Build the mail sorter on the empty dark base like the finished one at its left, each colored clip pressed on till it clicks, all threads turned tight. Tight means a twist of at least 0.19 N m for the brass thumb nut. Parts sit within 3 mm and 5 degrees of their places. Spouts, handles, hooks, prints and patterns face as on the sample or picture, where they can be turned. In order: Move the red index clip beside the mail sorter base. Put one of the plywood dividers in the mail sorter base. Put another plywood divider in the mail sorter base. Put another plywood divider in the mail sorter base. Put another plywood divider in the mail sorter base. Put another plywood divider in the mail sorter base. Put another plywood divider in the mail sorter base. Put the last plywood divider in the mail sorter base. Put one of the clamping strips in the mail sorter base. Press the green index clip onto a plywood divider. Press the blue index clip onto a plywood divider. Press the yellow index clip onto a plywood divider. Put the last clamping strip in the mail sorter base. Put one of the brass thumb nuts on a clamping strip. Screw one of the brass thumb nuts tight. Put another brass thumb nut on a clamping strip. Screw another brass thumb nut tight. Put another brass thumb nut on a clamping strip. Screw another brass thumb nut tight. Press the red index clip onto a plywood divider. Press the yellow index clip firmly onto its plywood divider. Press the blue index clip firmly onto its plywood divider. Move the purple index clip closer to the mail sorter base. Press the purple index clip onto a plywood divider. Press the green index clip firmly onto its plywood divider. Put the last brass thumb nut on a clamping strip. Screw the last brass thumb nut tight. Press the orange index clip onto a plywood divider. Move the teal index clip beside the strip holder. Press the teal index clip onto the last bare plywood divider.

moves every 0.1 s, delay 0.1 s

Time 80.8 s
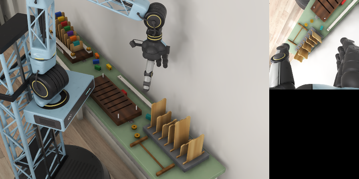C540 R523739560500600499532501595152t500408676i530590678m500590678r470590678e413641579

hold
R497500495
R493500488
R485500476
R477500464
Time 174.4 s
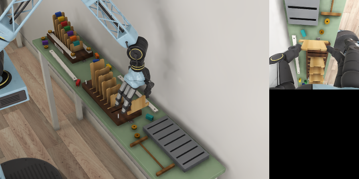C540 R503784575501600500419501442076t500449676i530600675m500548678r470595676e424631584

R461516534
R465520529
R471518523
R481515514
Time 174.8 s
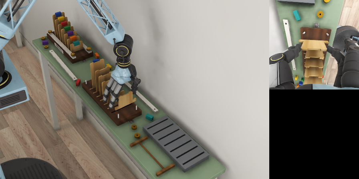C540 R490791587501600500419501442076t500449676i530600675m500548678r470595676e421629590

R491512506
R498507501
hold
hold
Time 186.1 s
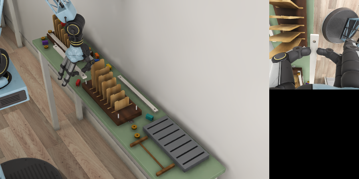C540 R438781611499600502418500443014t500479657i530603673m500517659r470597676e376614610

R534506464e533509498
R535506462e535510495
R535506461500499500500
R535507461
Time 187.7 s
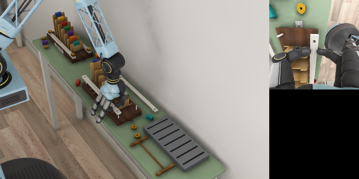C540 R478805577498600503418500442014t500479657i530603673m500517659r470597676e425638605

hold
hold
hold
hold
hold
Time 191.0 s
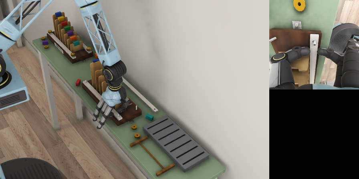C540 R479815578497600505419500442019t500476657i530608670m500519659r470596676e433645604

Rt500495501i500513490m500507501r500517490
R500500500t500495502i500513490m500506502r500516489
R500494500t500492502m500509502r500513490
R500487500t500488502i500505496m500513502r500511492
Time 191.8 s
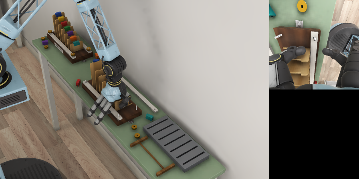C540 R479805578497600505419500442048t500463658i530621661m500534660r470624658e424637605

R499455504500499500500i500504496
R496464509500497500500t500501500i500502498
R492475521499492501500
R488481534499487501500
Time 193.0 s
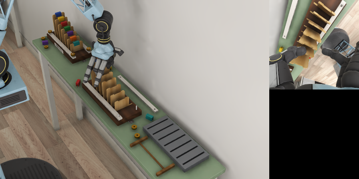C540 R464774619497600501460500409044t500465658i530625657m500533660r470624657e387619613

R482482550500481500500
R482483550500481500500
R482483551501482500500
R482482551501482500500
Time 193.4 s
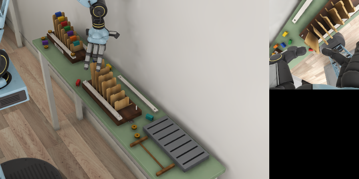C540 R458767637497600500482499402044t500465658i530625657m500533660r470624657e380617615

R482482550500481500500
R483484550500481499500
R484490547500481499500
R487499542501481500500
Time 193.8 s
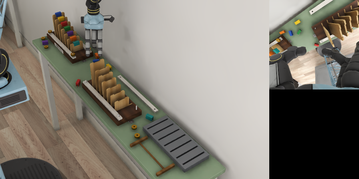C540 R450760658498600499508499400044t500465658i530625657m500533660r470625657e374616617

R492518532501481500500
R498535523501481500500
R500548516500481500500
R502553514501481500500
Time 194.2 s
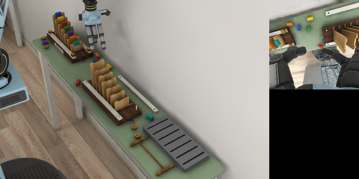C540 R447766672499600499535499406044t500465658i530625657m500533660r470624657e375620624

R503555513501481499500
R503555512501481499500
R502555512501481499500
R502554512501482499500
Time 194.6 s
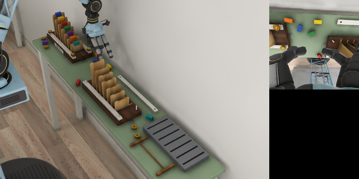C540 R447790679500600498562499422044t500465658i530625657m500533660r470624657e389634638

R503547510501484499500
R502538508501487499500
R502527504501492499500
R501518501
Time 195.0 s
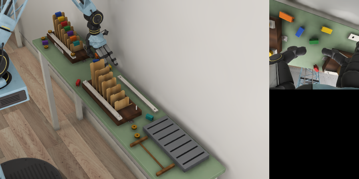C540 R448807683500600499576499436044t500465658i530625657m500533660r470625657e395643644

R500509500
R500503500501500500500
hold
hold
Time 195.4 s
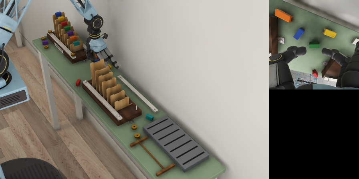C540 R448812683501600499578499438044t500465658i530625657m500533660r470625657e398646645

R501502499500498500500
R501505498500495500500
R501509498501495501500
R501511498501496501500t500503500m500498499
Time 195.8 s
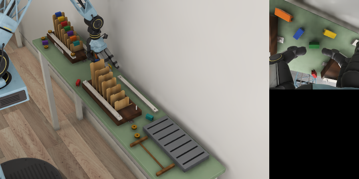C540 R449813683501600500580499441044t500465658i530625657m500533660r470625657e399646645

R501512499t500507500m500495499
R500511500500499500500m500495500
R500507500m500495500
Rt500503500m500495500
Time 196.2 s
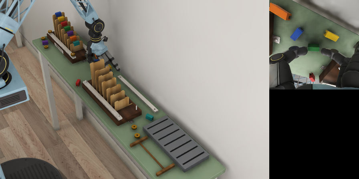C540 R449818683500600500583500444034t500471658i530625657m500529660r470624657e403650646

Rt500502500m500495500
R499500500t500498500m500499500
Rt500501499i500497502m500496498r500498502
Rt500502499i500495504m500494498r500496504
Rt500503499i500495504m500495498r500495504
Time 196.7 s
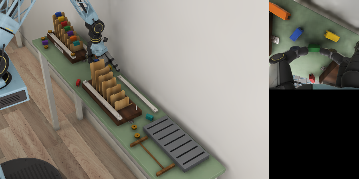C540 R449818683500600501583500444031t500471658i530623658m500526660r470624658e403650646

Ri500497503r500497502
R500499500t500503499i500497503
R500494500r500498501
R501488499500499500500r500498502
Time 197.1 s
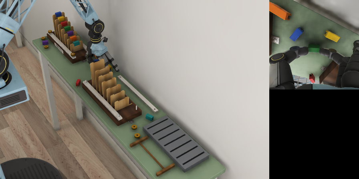C540 R449818683500600501583500444030t500471658i530619662m500525660r470620661e402649645

R502480494500497500500
R503474488500493500500t500504498i500498501m500494498r500498502
R505466479500488500500t500505498i500498502r500497502
R507461472500485500500i500498502m500493498r500497502
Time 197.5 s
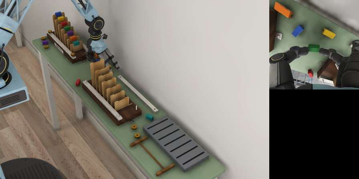C540 R450809680500600501586500449030t500471658i530617663m500525659r470617663e401641638

R509457468500483500500t500506498i500498502m500492498
R509457467499482500500t500507497i500501499m500491497r500498501
R509456467499481500500m500490496
R509456468500481500500t500508497m500489496r500498502
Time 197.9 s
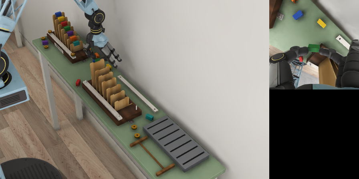C540 R453792667501600501596499472029t500472658i530616664m500524660r470614665e398628622

R509456467500482501500i500499501m500488495r500498501
R509457467499482501500t500509496i500497502r500498502
R509459467499482500500t500510496m500487495r500498502
R509463467499481500500t500510495i500499501m500486494r500498501
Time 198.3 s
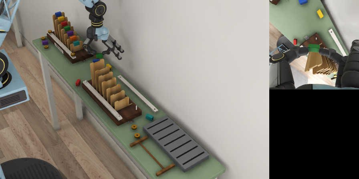C540 R457774653501600501600499498029t500472658i530615665m500524660r470612667e393618605

R512476463499481500500t500511495i500497502m500485494
R515492460499481501500
R517509457500482501500t500511494i500499501m500484493r500499501
R518519455500482500500t500512494i500498501m500483492r500498501
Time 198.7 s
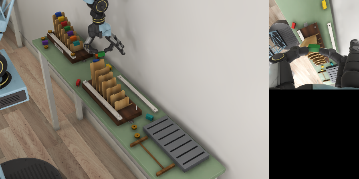C540 R462766638501600500597499525029t500472659i530612667m500524660r470610668e393615594

R518524453500481500500
R518523454500481500500t500513493i500499500m500482491r500497502
R516520460500484500500i500497502m500481491
R512516469500488499500t500514493i500495503m500480491r500498501
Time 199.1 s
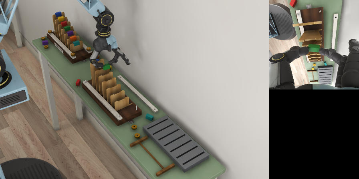C540 R469775619500600501587499550029t500472659i530611668m500524660r470607669e403617587

R507514482499493499500
R503512492t500515492m500479489r500498501
R501508498500499500500i500497502m500478489r500498501
hold
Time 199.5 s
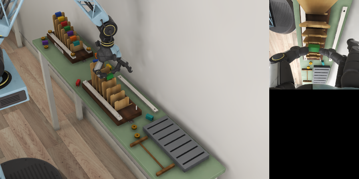C540 R472781612501600500582499557028t500472659i530606671m500524660r470605671e407619586

Rt500516491i500497501m500477488r500498501
hold
R499500501t500517490i500498501m500476487r500498502
R497502503499500500500
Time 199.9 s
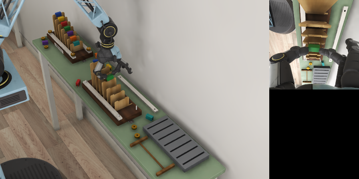C540 R472781612501600501582499558028t500472659i530603672m500524660r470603672e407619586

R496505505t500518490i500498501m500474486r500497502
R497505505
R499504501t500519489i500497501m500473485
R500504499i500498501r500498501
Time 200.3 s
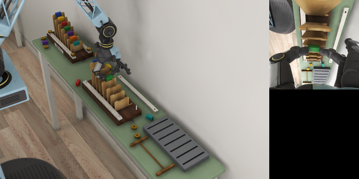C540 R471783614501600500582499558028t500472659i530600673m500524660r470601674e408620588

R500506500t500520488i500498501m500472484r500497501
R500507501
R500507500t500521488i500498501m500470483r500497501
hold
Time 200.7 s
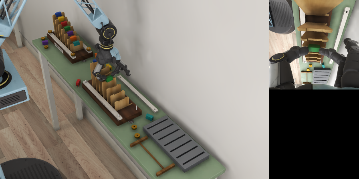C540 R471785614501600500582499558028t500472659i530599674m500524660r470597675e410621588

Rt500521487i500497502m500469482r500498501
hold
hold
R501502498
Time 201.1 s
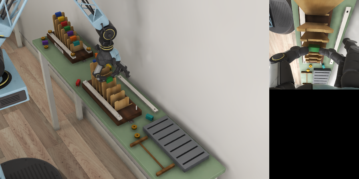C540 R471786614501600500582499558028t500472659i530596676m500524660r470596676e410622588

R502504497
R502508497
R501510499
R500512500
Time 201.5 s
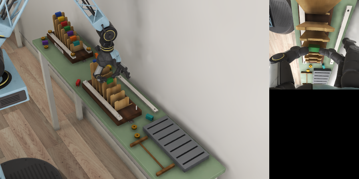C540 R471787613501600500582499558029t500472658i530595676m500525660r470595676e412622588

R500514500t500520489i500499500m500468481r500499500
R500513500
R500513500
hold
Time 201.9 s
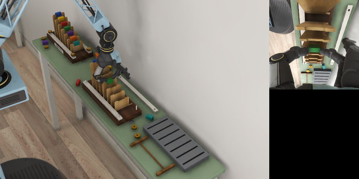C540 R471788613501600500582499558030t500472656i530594676m500525659r470594676e412623589

R500511500
R500508500
R500505500
R500501500
R500499500
R500498500
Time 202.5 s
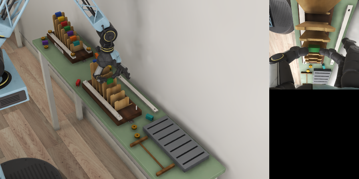C540 R471788613501600500582500558029t500472656i530594676m500525660r470594676e412623589

R500499500
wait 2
Rt500511496m500482492
Rt500500499m500499500
Rt500499500m500501500
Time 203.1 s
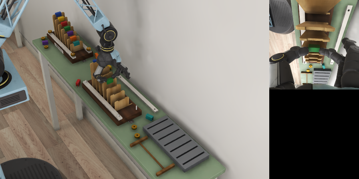C540 R471787613500600500582500558029t500472658i530594676m500524661r470594676e411622588

hold
Rt500498500m500502500
Ri500502499m500502500r500502499
Rt500495500i500504498m500506500r500504498
Ri500515492m500507500r500514493
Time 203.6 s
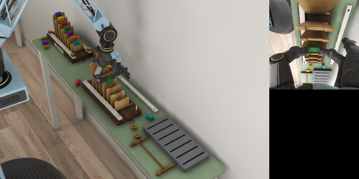C540 R471787613501600500582499558032t500470657i530595676m500526661r470595676e411622588

Ri500520488m500505500r500522488
Ri500520488m500502500r500520488
Ri500516489r500515490
Ri500510492r500509492
